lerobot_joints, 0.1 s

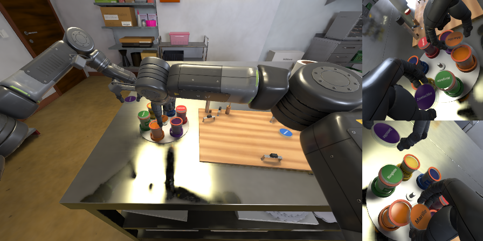R joints 118 6 -93 86 -108 85 -98, 548 76 108, -1 0 -100, 100 0 -1, 46, tips 15 16 124, 24 77 125, 6 78 125, -10 42 56, -22 42 51. L joints 107 34 -73 54 112 -88 -50, 628 209 147, -1 0 -100, -26 96 0, 45, tips 15 -15 124, 24 -75 125, 6 -76 125, -10 -43 56, -22 -42 51. Torso joints 177. Base. Head 0 30. Camera 173 2 416, 76 0 -65, 0 -100 0
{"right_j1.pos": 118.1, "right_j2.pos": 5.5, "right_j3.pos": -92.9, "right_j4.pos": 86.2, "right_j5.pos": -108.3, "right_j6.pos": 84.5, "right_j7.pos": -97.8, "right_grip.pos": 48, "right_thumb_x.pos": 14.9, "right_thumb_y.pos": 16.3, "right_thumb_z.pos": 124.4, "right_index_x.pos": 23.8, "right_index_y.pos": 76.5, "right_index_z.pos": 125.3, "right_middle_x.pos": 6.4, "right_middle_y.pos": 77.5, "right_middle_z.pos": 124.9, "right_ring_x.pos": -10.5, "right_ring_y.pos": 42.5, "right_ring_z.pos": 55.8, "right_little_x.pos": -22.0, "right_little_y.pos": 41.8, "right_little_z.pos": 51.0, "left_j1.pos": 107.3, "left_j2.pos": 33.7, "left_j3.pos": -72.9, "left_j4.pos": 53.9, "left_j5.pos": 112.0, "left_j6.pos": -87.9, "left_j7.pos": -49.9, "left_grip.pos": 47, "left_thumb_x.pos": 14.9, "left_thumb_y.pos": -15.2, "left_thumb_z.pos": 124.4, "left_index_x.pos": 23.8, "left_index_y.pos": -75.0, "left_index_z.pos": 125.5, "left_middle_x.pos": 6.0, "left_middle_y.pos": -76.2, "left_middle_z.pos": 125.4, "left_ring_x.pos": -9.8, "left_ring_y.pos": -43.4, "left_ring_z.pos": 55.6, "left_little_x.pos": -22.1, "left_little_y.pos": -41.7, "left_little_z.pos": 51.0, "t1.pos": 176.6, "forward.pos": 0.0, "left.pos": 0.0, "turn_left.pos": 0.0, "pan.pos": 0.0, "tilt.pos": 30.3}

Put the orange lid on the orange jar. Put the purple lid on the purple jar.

{"right_j1.pos": 117.8, "right_j2.pos": 1.1, "right_j3.pos": -93.0, "right_j4.pos": 82.3, "right_j5.pos": -108.6, "right_j6.pos": 84.4, "right_j7.pos": -97.1, "right_grip.pos": 32, "right_thumb_x.pos": 16.1, "right_thumb_y.pos": 34.5, "right_thumb_z.pos": 121.3, "right_index_x.pos": 22.9, "right_index_y.pos": 68.0, "right_index_z.pos": 124.2, "right_middle_x.pos": 6.3, "right_middle_y.pos": 69.6, "right_middle_z.pos": 122.9, "right_ring_x.pos": -10.7, "right_ring_y.pos": 42.7, "right_ring_z.pos": 55.5, "right_little_x.pos": -21.3, "right_little_y.pos": 40.9, "right_little_z.pos": 51.6, "left_j1.pos": 108.1, "left_j2.pos": 34.0, "left_j3.pos": -73.3, "left_j4.pos": 49.7, "left_j5.pos": 112.4, "left_j6.pos": -90.1, "left_j7.pos": -53.8, "left_grip.pos": 32, "left_thumb_x.pos": 15.4, "left_thumb_y.pos": -33.4, "left_thumb_z.pos": 121.4, "left_index_x.pos": 22.8, "left_index_y.pos": -66.0, "left_index_z.pos": 124.1, "left_middle_x.pos": 5.9, "left_middle_y.pos": -66.1, "left_middle_z.pos": 123.2, "left_ring_x.pos": -9.9, "left_ring_y.pos": -42.8, "left_ring_z.pos": 55.7, "left_little_x.pos": -21.8, "left_little_y.pos": -41.7, "left_little_z.pos": 51.0, "t1.pos": 176.5, "forward.pos": 0.0, "left.pos": 0.0, "turn_left.pos": 0.0, "pan.pos": 0.1, "tilt.pos": 30.2}
